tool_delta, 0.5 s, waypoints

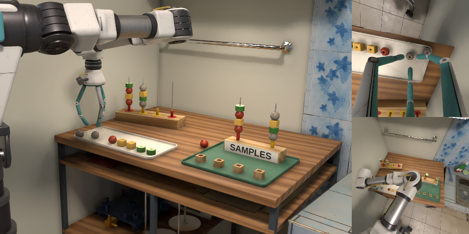R -294 434 1527, 0 100 0, -58 0 82, 41, tips 0 -27 200, 23 13 200, -24 13 199. Base. Camera 501, 1 26 97, 100 -2 0

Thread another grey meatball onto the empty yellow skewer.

R499500544500500499499t500500500i500500500m500500500 B500500500
